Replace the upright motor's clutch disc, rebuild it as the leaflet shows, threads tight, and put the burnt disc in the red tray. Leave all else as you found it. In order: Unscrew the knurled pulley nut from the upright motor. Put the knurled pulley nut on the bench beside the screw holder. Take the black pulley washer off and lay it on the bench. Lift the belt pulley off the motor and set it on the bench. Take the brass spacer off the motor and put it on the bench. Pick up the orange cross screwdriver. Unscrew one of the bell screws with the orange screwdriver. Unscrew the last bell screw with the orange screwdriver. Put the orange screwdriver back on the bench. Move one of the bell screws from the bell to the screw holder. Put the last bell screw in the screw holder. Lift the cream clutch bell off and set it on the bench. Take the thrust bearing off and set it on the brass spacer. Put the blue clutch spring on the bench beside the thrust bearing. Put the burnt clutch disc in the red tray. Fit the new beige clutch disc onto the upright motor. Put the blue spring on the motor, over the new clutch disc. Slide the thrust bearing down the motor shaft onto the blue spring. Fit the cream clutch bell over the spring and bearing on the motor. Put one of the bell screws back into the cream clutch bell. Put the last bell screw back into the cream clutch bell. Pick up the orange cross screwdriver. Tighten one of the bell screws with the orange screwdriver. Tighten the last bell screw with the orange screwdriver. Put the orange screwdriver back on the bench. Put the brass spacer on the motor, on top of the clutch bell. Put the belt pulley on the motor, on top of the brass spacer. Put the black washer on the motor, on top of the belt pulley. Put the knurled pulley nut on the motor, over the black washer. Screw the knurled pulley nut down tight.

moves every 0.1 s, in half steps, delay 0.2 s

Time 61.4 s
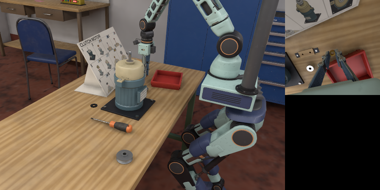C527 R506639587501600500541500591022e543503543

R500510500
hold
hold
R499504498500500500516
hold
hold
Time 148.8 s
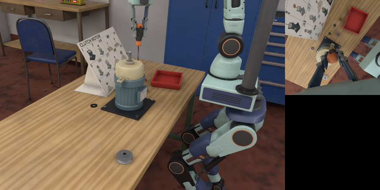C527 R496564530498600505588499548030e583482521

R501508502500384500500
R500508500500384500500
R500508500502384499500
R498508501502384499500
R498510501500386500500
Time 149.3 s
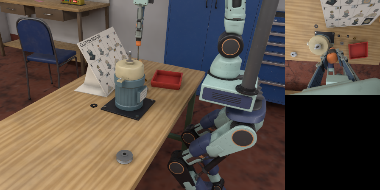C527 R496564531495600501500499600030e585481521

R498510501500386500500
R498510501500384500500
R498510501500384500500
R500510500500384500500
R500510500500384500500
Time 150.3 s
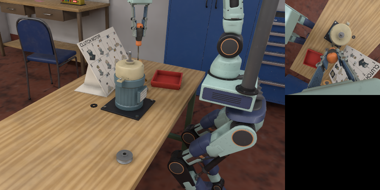C527 R496564531501600495415498447030e581482523

R500508500500474500500
hold
hold
R500494500
R498474501
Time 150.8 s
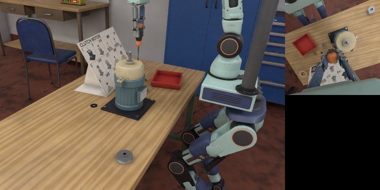C527 R495564531503600497451499413030e579482523

R496438497500504500500
R494410492499512498500
R488400479498528496500
R477406467496550497500e470506497
R465430450496576495500e459508493
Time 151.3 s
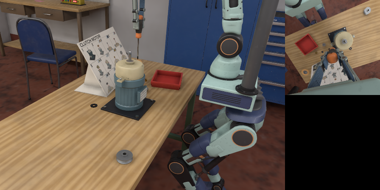C527 R495552530503600496448499415030e580482523

R456454437493596495500
R450482429491606495500
R450502429490608498500
R451518430491610500500
R451528430490610503500
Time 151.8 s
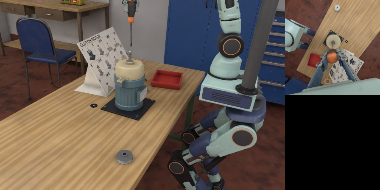C527 R485536516502599489404499472030e570485522

R450534429491610504500
R451536430491610504500
R451540430492610506500
R452544432495608509500
R452554432496608511500
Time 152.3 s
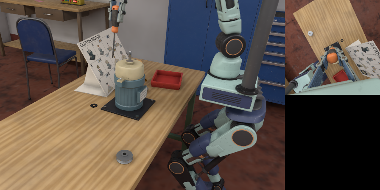C527 R472543496486598486427499568030e568485517

R454564436498602510500
R460578444500590509500
R466588452500576509500
R475598467499556507500
R483602479500538504500
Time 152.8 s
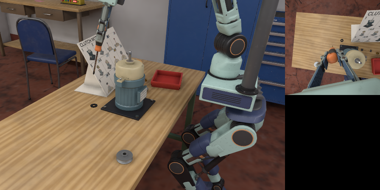C527 R460559479473596505513499599030e561489506

R491606491501520502500
R498608496501508502500
R503606501
R503602501
R501590502
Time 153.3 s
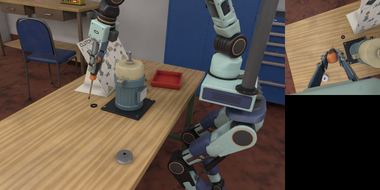C527 R455588473473595514544500590030e552496497

R501568502
R501546502
R502528499
R513518494498500496500
R523516489497500495500
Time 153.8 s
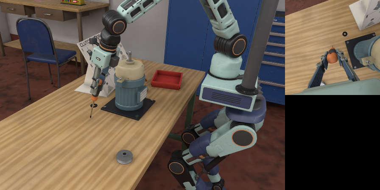C527 R456609473472595514544500590030e546501493

R534522484495500489500
R538526482495500489500
R534526484495500489500
R532528484497500488500
R540540481496500487500
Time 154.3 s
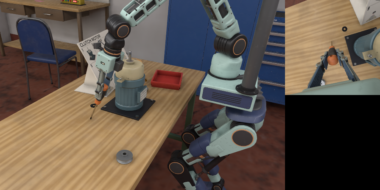C527 R462612470475596511544501590031e547500493

R553556477492500484500
R555568476491500482500
R549570477491500482500
R539572479492500484500
R531572485492500484500
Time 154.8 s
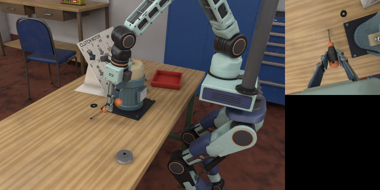C527 R473624465486599507544500590031e545502492

R520558490494500487500
R513542494495500489500
R507532497496500491500
R504526498
R504516498498500496500
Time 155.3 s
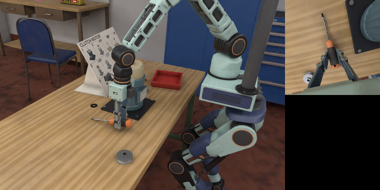C527 R481641461497600502544500590031e537509491

R502506499
hold
hold
R500502500499500498519
hold
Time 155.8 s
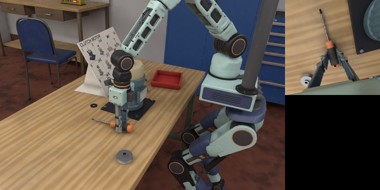C527 R481644461499600501544500590030e535511491

hold
hold
hold
hold
R500492500
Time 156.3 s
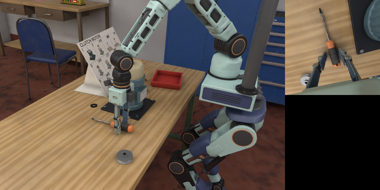C527 R481644461500600500544500590050e535512491

R500476500
R498452501500502500500
R499424503500506500500
R499404512500518500500
R499400525500540500500
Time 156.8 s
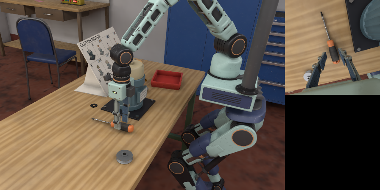C527 R481637461500600500545500589050e537509492

R497404539500564500474
R494414552499586498500
R493422559499600498500
R493430563502606499500
R495436563502606499500
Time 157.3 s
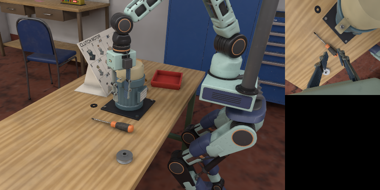C527 R480611471500600499586501551032e549497498

R494436565502608499500
R494442561502600499500
R496450551500588500500
R496472538500564500500
R498498523502536499500
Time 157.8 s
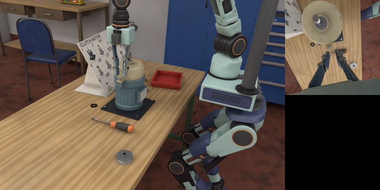C527 R478594488500600500591500458024e558491501

R498512510502516499500
hold
hold
hold
hold
